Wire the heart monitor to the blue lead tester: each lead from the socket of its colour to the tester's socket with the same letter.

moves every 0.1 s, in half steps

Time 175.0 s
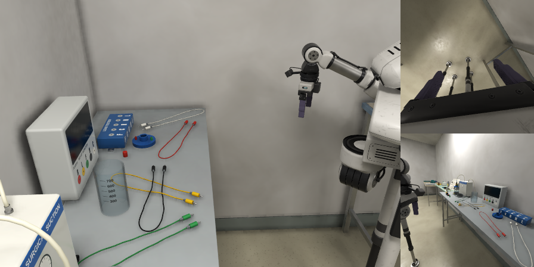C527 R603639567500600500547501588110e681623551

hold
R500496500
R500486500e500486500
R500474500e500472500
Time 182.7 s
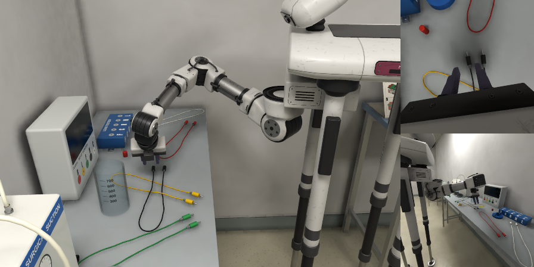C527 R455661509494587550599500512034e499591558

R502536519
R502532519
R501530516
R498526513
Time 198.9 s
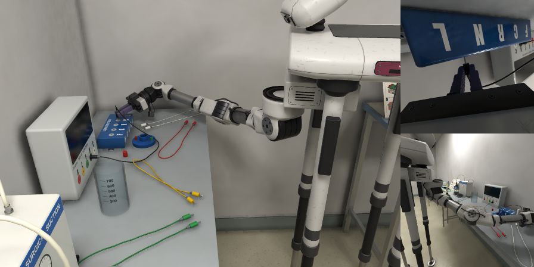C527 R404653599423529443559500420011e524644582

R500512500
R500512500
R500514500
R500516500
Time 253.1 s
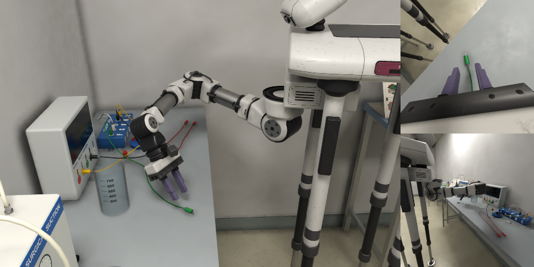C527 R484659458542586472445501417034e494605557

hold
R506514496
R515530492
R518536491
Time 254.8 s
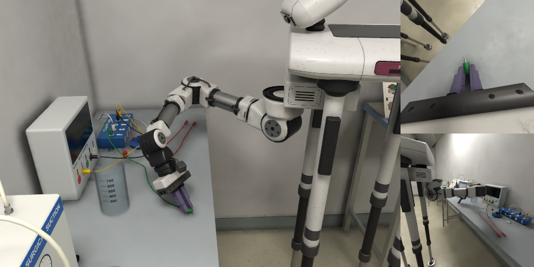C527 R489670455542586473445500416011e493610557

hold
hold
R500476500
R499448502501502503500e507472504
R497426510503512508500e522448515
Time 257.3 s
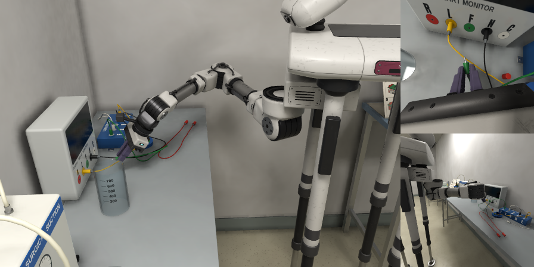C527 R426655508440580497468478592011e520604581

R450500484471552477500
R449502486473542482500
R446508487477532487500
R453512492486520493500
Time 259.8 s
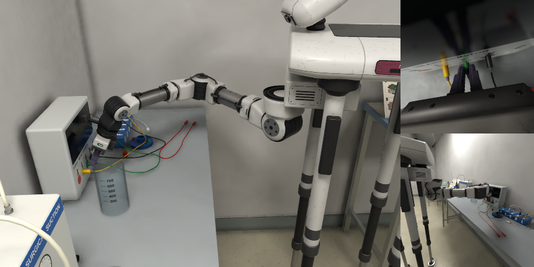C527 R403658505451587499497500600011e500610565

R479500498
R479500498
R498502499499500502500
R498500499
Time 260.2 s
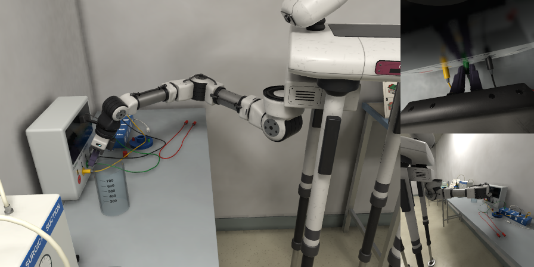C527 R402658505452587499497500600011e499610565

hold
R498500499
hold
hold
R500498500500500504500
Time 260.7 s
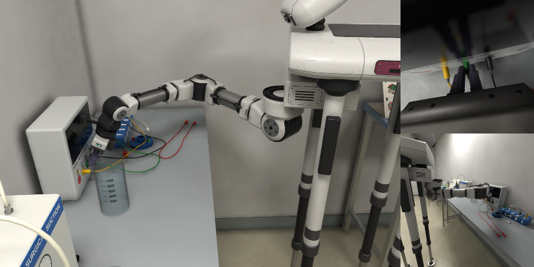C527 R402658505451587499497500600011e499610565

R503498499
hold
hold
hold
R500500500
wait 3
R500500500500500500513
hold
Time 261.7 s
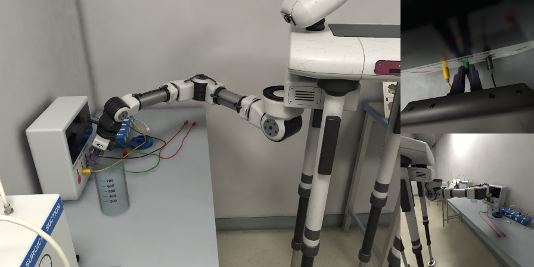C527 R402658505450586499497500600011e500611566

hold
hold
hold
hold
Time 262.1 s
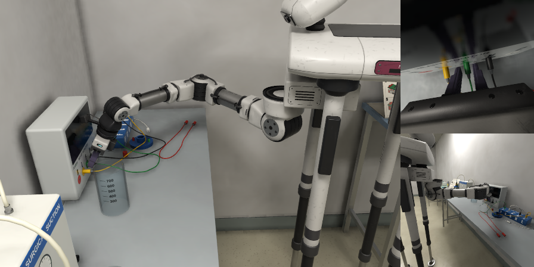C527 R402658505450586499497500600024e500611566

R506492501
R520472501
R536456513499506497510
R551458541497522496500e535468528
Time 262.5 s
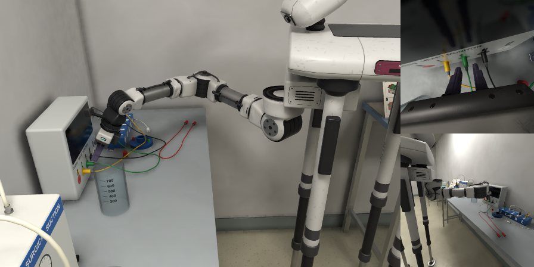C527 R408652507451587500501500600024e502608568

R562470573497540496500e549466537
R568488598496556494500e554474540
R572502613495566493500e559484542
R574510618496568494500e562488541
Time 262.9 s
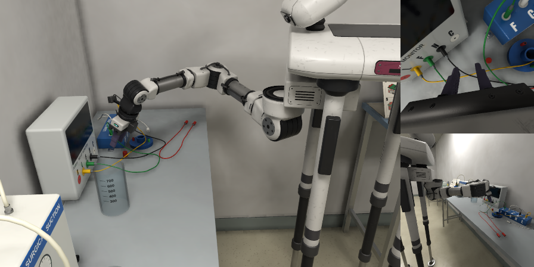C527 R423650529458589517542503591034e514602577

R574512618496564494500e565494540
R575514616496560494500e567496537
R575516616498558495500e567494532
R575516616499558497500e569500531
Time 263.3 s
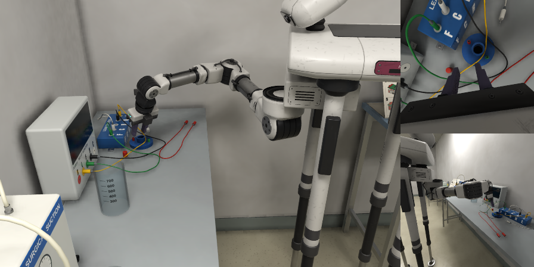C527 R439653554472591531578502563034e529601585

R576516613499556497500e568504529
R577516611499556497500e568502524
R577516611499556497500e568500520
R580516610499554497500e567504517
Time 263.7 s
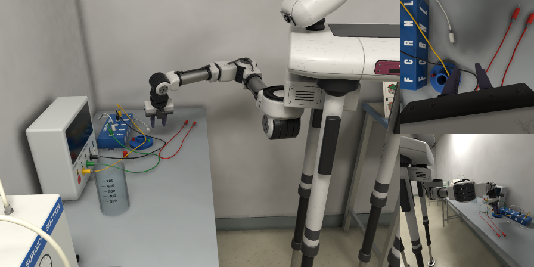C527 R456656579488591539597502525034e544602591

R580516606499554497500e566504514
R576514599500554500500e559506511
R569512591500550500500e554508508
R560512578500542500500e542506505
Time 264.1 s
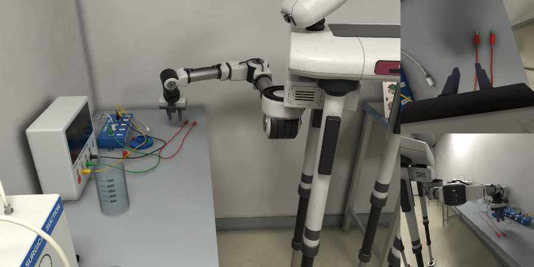C527 R472659600504592540599502487034e557603593

R551510560500532500500
R536506544500524500500
R524504529501516498500
R511502514501508498500
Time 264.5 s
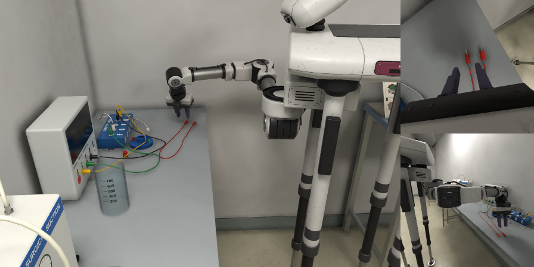C527 R479661609510592539596501471034e563605594

hold
hold
hold
hold
R502514505
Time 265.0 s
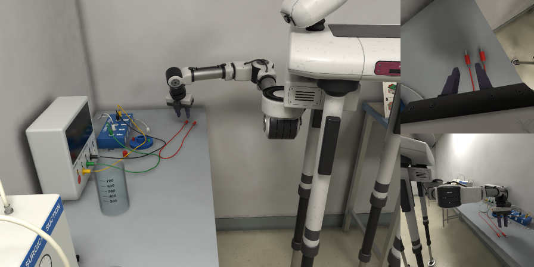C527 R479661609510592539596501471034e563605594

R503526512501500498500
R506532516
R505530513e504508502
R505528513
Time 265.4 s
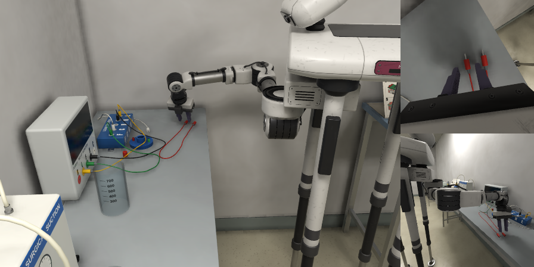C527 R480667612511591539596501471034e563607594

R502522510
R501518507
R500510504
R501504503
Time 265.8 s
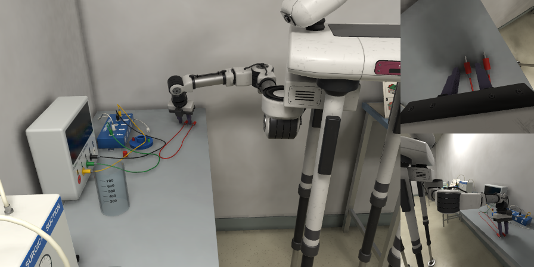C527 R480671613511591539596501471034e564609595

hold
R500500500500500500466
hold
hold
hold
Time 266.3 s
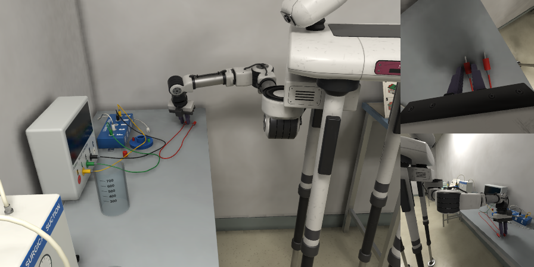C527 R480671613511591539596501471012e564609595

hold
hold
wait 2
R501476498
R497452496497500501500
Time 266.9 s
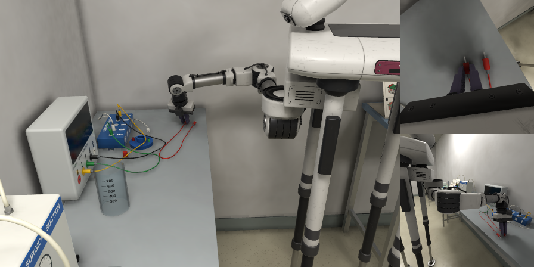C527 R480669613511591539596501471011e564609595

R484434483484500506500e497476496
R470430465468500511500e490486497
R450442447451502518500e482508500
R437456434440504527500
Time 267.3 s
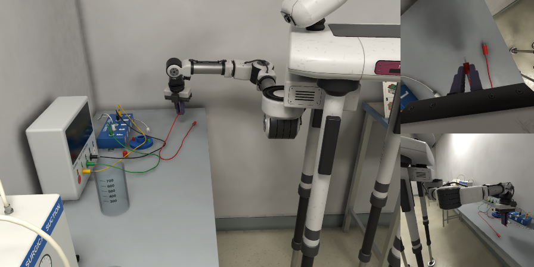C527 R474655606504598518595502470011e562606594

R426462424435508528500
R416462417436512527500
R405462416439518526500e451544496
R395462424442524527500e445544493
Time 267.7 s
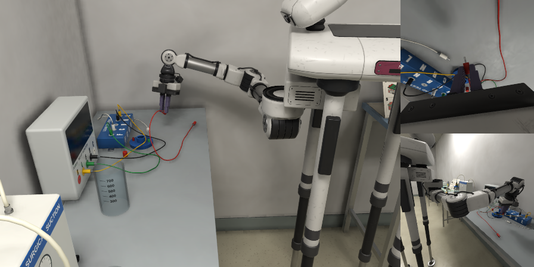C527 R456647589483594472591504459011e552616594

R382460454445528531500e443548490
R375462483446532534500e440548486
R369466505449538535500e448548484
R366472515457544534500e449546482
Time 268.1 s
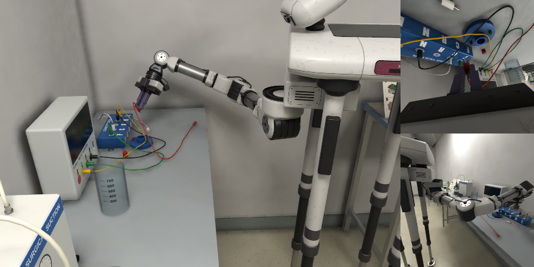C527 R433639582458573447580504441011e539626591

R372484520461546534500e460550483
R387500523466544533500
R426530520478532523500
R464556514489518513500
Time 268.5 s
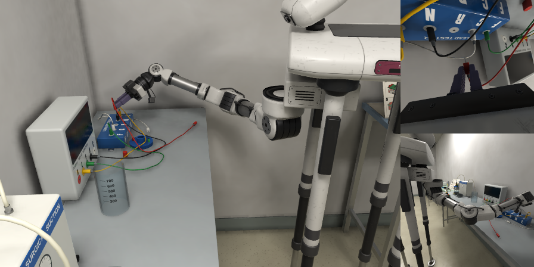C527 R406639587426543449556499417011e532637587

R490556506
R501542503501504503500
R504522502
hold
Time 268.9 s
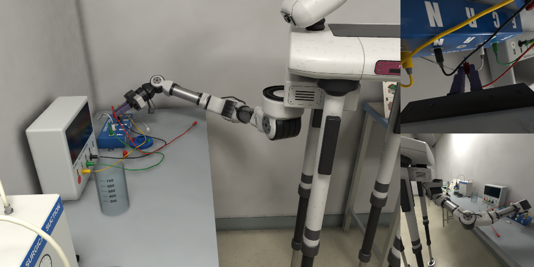C527 R405648587422540452553500415011e534645586

R500502500
hold
hold
hold
R500502500
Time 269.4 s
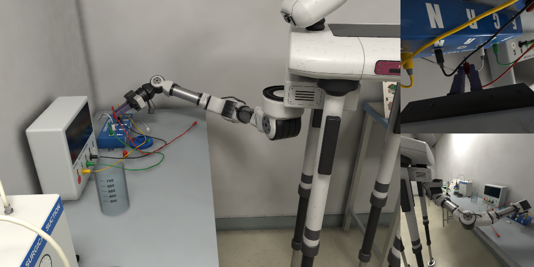C527 R405648587422541452553500415011e534645586

R499506502
R499510502
R499512502
R499512502
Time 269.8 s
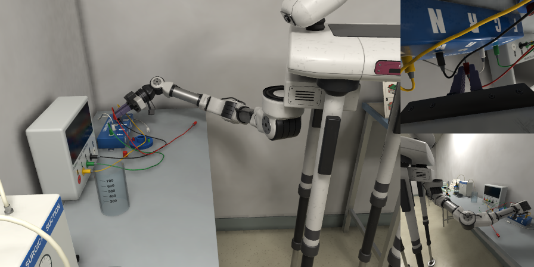C527 R405650588422541452553500415011e533646586

R500512500
R500512500
R500512500
R500512500
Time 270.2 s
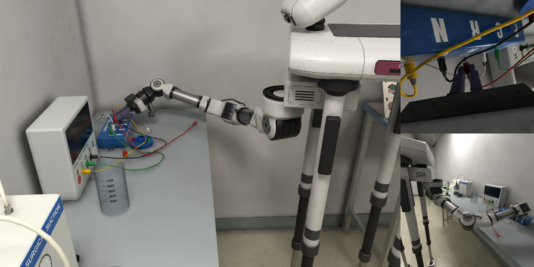C527 R405652588422541452553500415011e533647585

R500512500e502500501
R500512500e501498503
R500514500
R500516500
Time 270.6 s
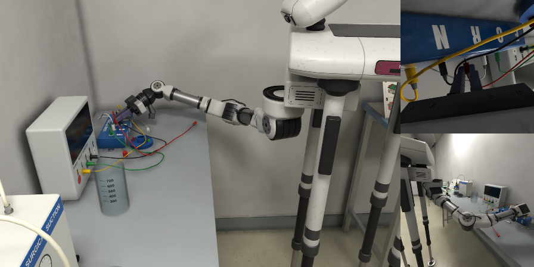C527 R405654588422540452553501415011e534647585

R499518502
R499520502
R499522502
R500526500
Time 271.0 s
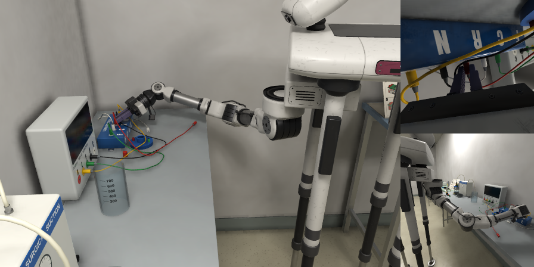C527 R405655588422539451553501415011e534649585

R500530500
R499534502
R499532502
R499534502
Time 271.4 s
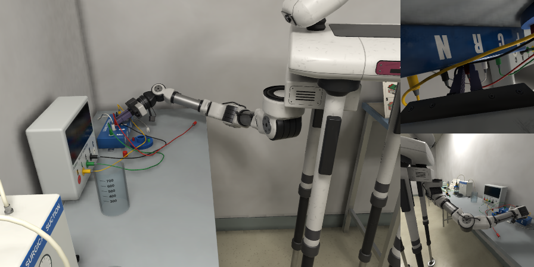C527 R405656588421538451553501415011e534650584

R497504501500500496500
hold
R499504502502500496500
hold
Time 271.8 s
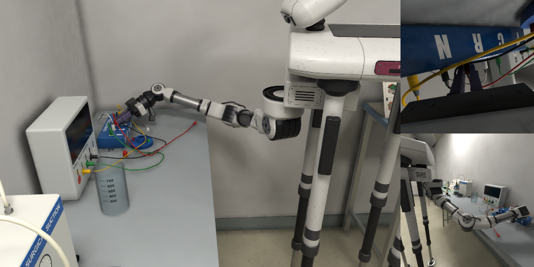C527 R405656588422539451553500415011e534650585

R499504502
hold
R500502500502500496500
R500500500
R500498500
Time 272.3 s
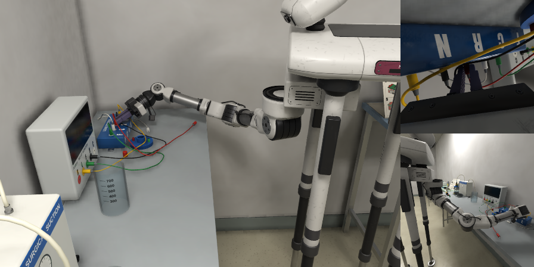C527 R405656588422540451553500415011e534649585

hold
hold
R500496500500500500512
hold
hold
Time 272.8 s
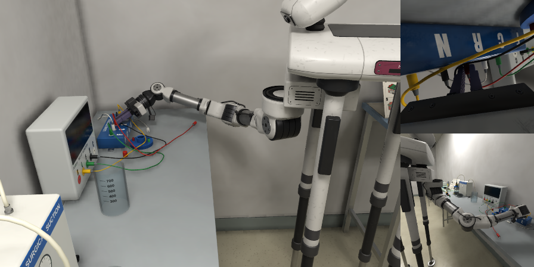C527 R405656588423541451553500415018e534649585

hold
hold
hold
R508498506
R525488517
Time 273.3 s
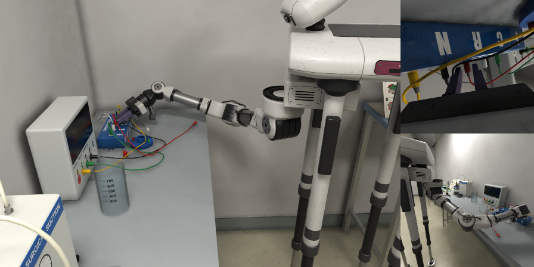C527 R406655588423541451553500415023e534648585

R548480525507496495511
R569478527519490485500e538456527
R582482524530482475500
R587490518541476466500
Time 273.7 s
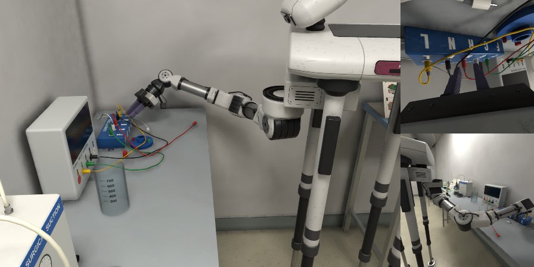C527 R421651594434558453561506421034e542641590

R591500513551474460500
R602506514553474459500e538418518
R615510520551474458500e548424515
R626516524551476458500e556434512
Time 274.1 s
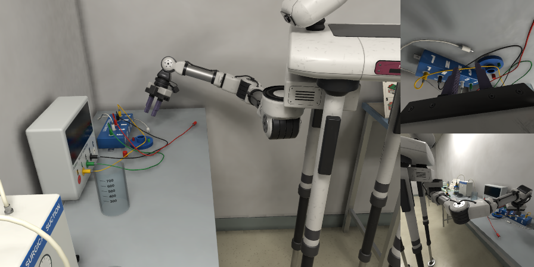C527 R445653598463589472578513438034e550624594

R628518525552478457500e556438507
R626518524552478457500e556436503
R619516520552482457500e552438499
R609516518551486458500e543438494
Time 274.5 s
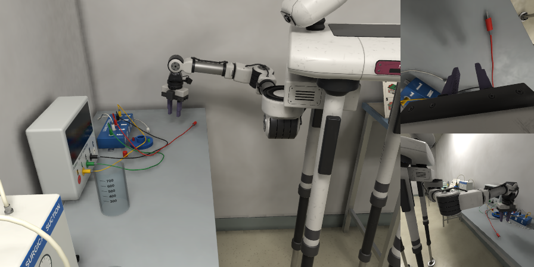C527 R471656603495600507589508454034e563611595

R593514514547488463500
R574510512540490468500
R556506509532492476500
R539504506524494483500
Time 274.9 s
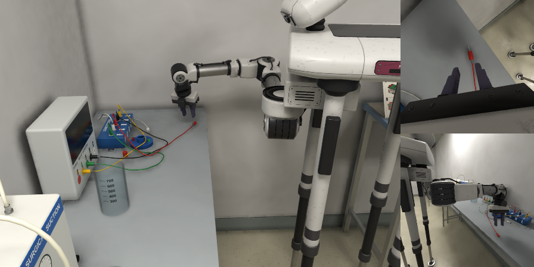C527 R485658605512594532592501461034e568602593

R525504503514496489500
R511502501505498494500
hold
hold
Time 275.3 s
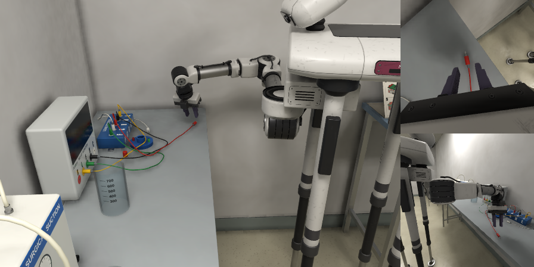C527 R489659606517591538593499463034e569600593

R500500500
R501506503
R503522508e502504501
R505534512
R506538514501502503500
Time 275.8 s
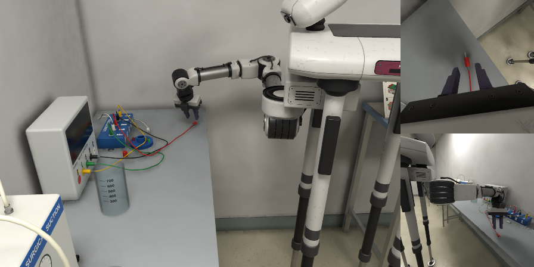C527 R489663607517591538593498463034e569601593

R505534513
R505530512500500500500
R504522511
R503516508
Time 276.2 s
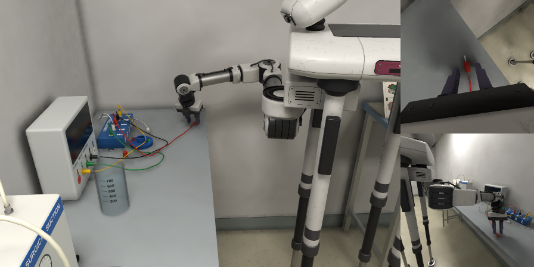C527 R490669609516591538593499462034e570605594

R502510505
hold
hold
R501500498500500500466
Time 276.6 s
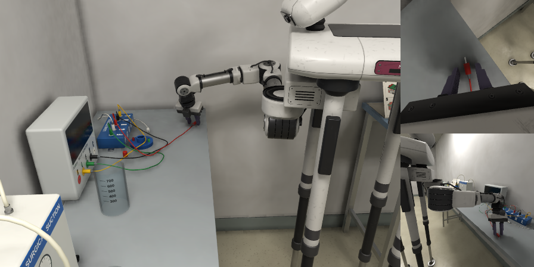C527 R491670610516591538593499462034e571606594

hold
R500500500
hold
hold
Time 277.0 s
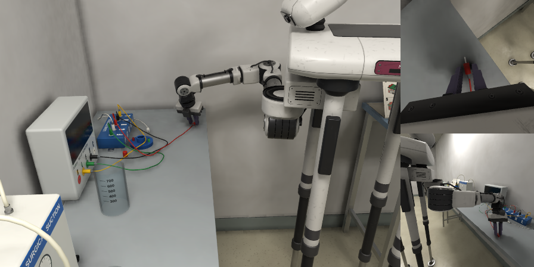C527 R491670610516591538593499462015e571606594

hold
hold
hold
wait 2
R500476500
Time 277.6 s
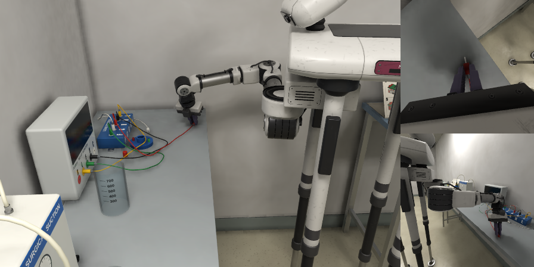C527 R491670610516591538593499463011e571606594

R497448496500498500500e503470495
R487430480502490505500e506460492
R472424457502478510500e511464492
R455430429503462517500e510476494
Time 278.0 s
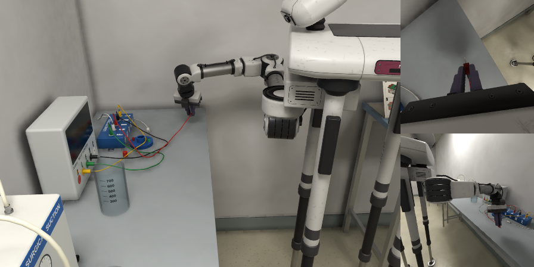C527 R486655604506591541596505474011e572599593

R443438408502450523500e507486495
R439444397498448526500e505498498
R441444393496450527500e502504501
R447442390493454528500e499508502
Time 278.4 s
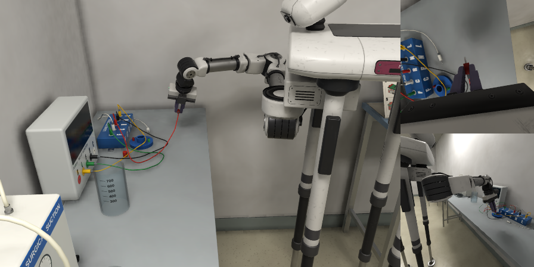C527 R473642581474590536597524511011e573597592

R453440386490460529500e494512504
R459438382488468530500e487514505
R464440382485472531500e479512503
R463446380486474529500e467510504
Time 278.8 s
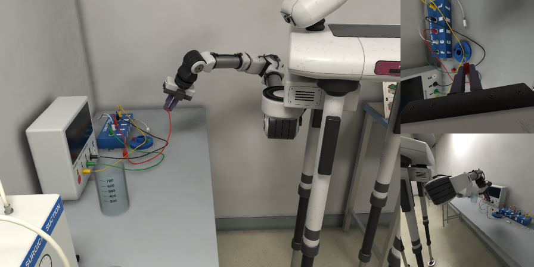C527 R465629556448583519584546529011e570599593

R458458380488476525500e447508503
R445488384495476520500e427502500
R434520392504474515500e410498492
R427548409513476511500e399498484
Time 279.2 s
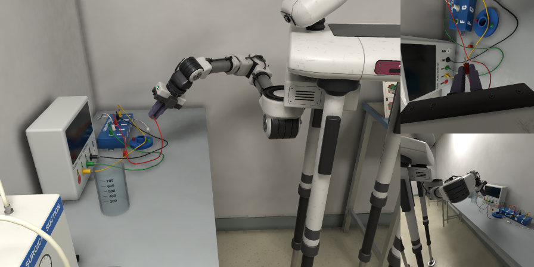C527 R453628531435576508571556543011e555599592

R422566422517476506500e396504481
R420574428516470503500e400514476
R421574424515460501500e409526476
R424566414510448498500e418536476
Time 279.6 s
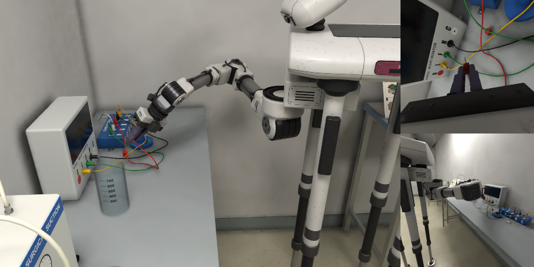C527 R436644514433574499555551566011e533602587

R427556407504440497500e427542476
R436544407498436495500e436542476
R447534412497434492500e437540469
R455528423498438490500e439536466
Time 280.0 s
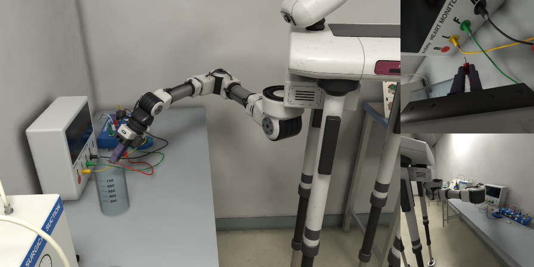C527 R424652494444577469521549584011e518610581

R460524432498446490500e439536461
R459522442497458492500e441534458
R458522453498468495500e449528459
R462520468500480496500
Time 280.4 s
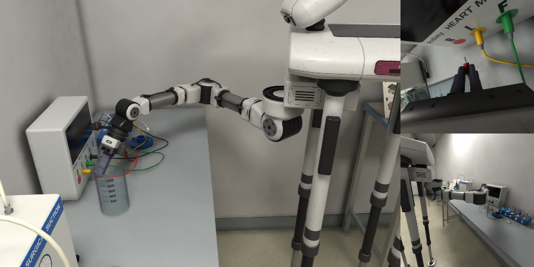C527 R415657483460579454499550587011e506617572

R469516482
R481510493500498500500
hold
hold
hold
